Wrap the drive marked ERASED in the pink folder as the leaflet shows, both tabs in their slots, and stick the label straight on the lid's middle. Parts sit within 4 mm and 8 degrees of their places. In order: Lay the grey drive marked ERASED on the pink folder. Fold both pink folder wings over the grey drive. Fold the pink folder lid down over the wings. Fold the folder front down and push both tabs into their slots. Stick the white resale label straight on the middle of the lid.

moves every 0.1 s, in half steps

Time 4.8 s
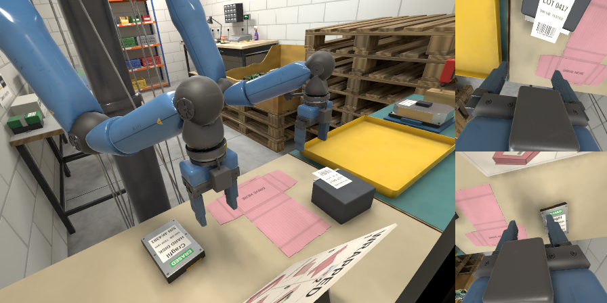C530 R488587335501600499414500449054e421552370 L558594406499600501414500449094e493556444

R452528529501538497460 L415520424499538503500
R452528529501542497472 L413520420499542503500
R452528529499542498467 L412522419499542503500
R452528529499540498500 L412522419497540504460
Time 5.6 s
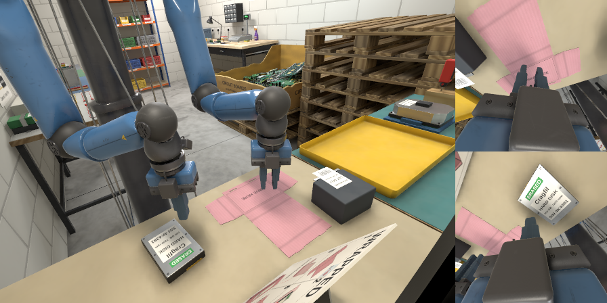C530 R467600348504600497401504510000e396560383 L519604371496600503401496510012e481558438

R450528530501540497500 L412520419499540503500
R452528529501540497500 L413520418497540504500
R452528529501542497500 L414522419498542505500
R452528529501542497500 L414520419500542504500
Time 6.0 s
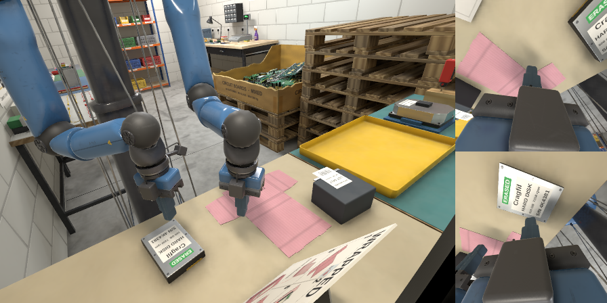C530 R456606355505600496409506541000e383561389 L500609353495600504409494540000e478555428

R452530529499540498500 L413520418499540503500
R452530529499540498500 L413520418497540504500
R453528531501540497500 L414520419497540504500
R458524528501538497500 L421518427499536503500
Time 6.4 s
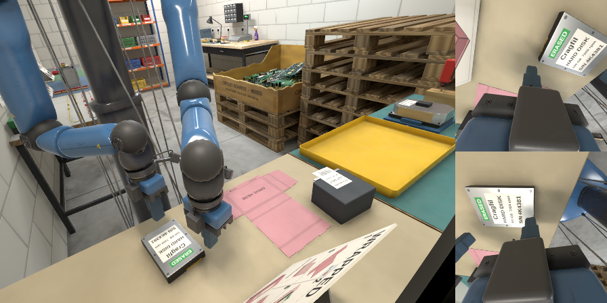C530 R446613361506600494426508566000e370559395 L480613336495600506425492566000e474549413

R462520523499532498500 L434514438499532503500
R474516515499522498500 L454510454499522503500
R484510509500512500500 L473506472498512501500
R494504506500506500500 L489502488498506501500
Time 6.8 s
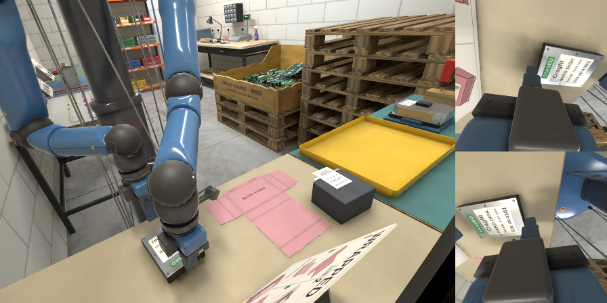C530 R441616364505600493436509577000e363557397 L471616327495600507436491577000e471541402

hold
hold
hold
R501508497 L500510500
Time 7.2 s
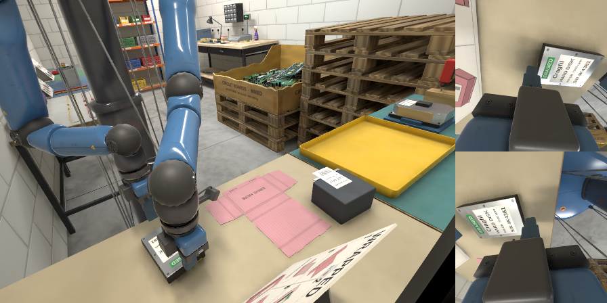C530 R441616364506600493437509577000e363557397 L471616327494600506436491577000e471541402

R502520495 L500520500
R504528495 L500526500
R504528495 L498528501
R504526495 L497528504
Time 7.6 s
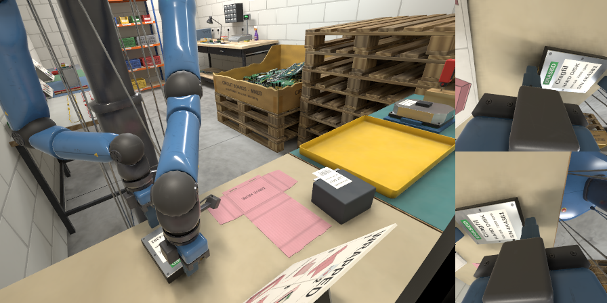C530 R441622363505600493437509577000e364558397 L471622327494600507436491577000e471540400

R504522495 L495522507
R507514492 L491512509
R509504488 L491506512
R509500488 L491500512
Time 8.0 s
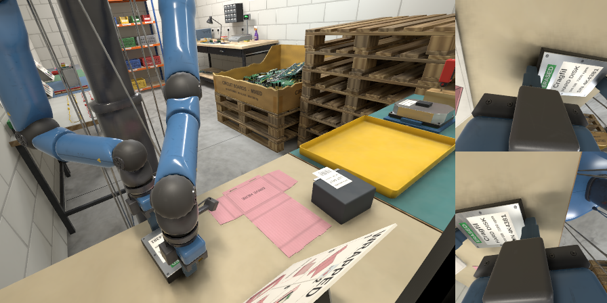C530 R443625361505600493437509577000e366558396 L469624329494600506436492577000e470541401

R510498490500498500500 L492498514500498500500
R510492490500494500500 L497494515503496501500
R512484493499490498500 L504488520503490501500
R522474499498482496500 L520480537504482503500
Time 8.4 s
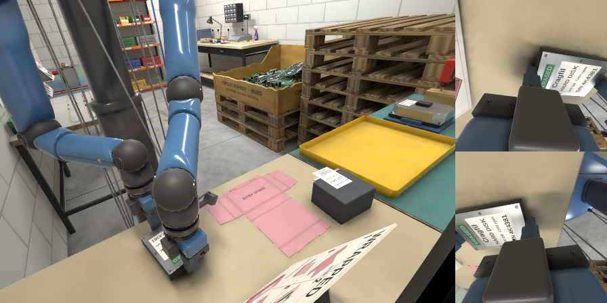C530 R443623361504600496432506573000e368559396 L471622331495600505432494573000e470544405

R533466509495472496500 L537474555504472503500
R544466517495464496500 L552476569504464503500
R550472520497460495500 L562480580505460504500
R556478522497458495500 L564486583505460504500
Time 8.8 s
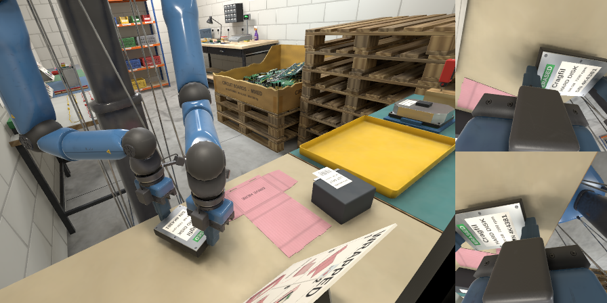C530 R450618366505600497415506552000e371559393 L485617345494600503415493552000e474552419

R559480520497458495500 L563490584503460505500
R562484521499458494500 L561492585503458505500
R564486522499458494500 L556494585502458504500
R565488523499458494500 L554496585502458504500
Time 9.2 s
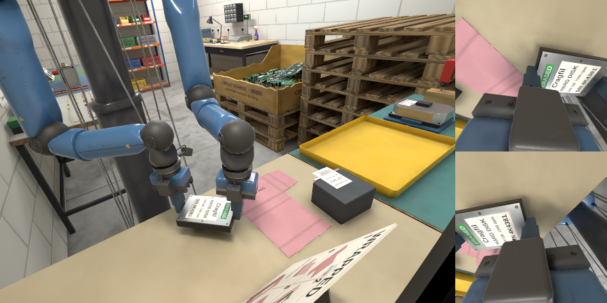C530 R461616371506600498403506523000e378560390 L500615362494600501403494522000e476557435

R568490524501458493500 L552498586503458505500
R573492524501458493500 L551500584503458505500
R574492523501458493500 L547500581501458506500
R577494524501456493500 L544502581500458504500
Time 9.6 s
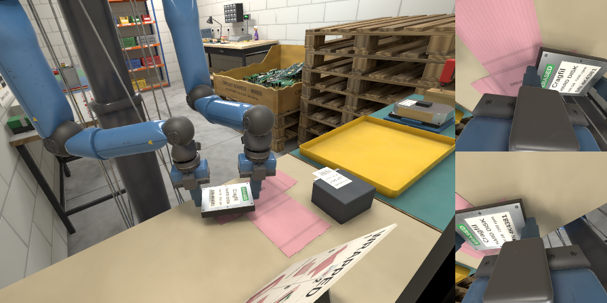C530 R473616376506600501401506491000e389561388 L514615380493600499401493490000e475560446

R578496525501456493500 L544504579500460504500
R582496528502458495500 L542506580500460504500
R582498528502458495500 L538506577500458504500
R577500528501462493500 L532508567500462504500
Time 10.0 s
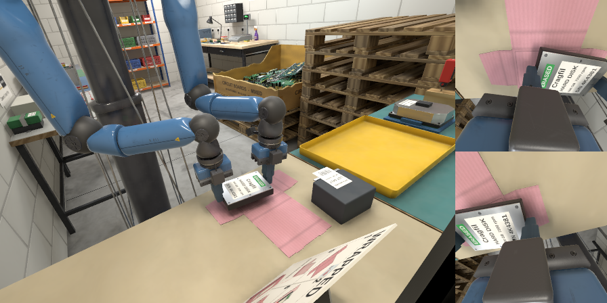C530 R488618381505600503408506461000e403559386 L525617397494600497408493460000e472561454

R567502527502468492500 L524510555498468505500
R552502519502476492500 L513510536498478505500
R536500515502484495500 L502508520499486503500
R524496510 L495504507
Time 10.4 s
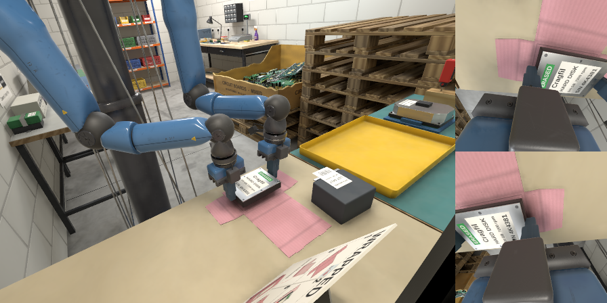C530 R495620383504600504415505447000e412557386 L530619405495600496415494447000e470561456

hold
L490498494498500505500
hold
R513492511 L490498499
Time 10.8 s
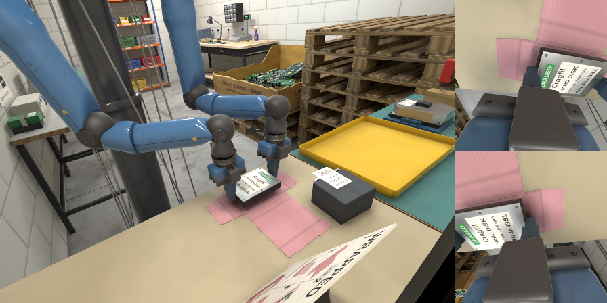C530 R495620383504600504415506447000e413557386 L530619405495600496416494447000e470561456

R515492528 L491498516
R515492549 L493498536
R517492559 L493498545497502504500
R516492558 L492498543
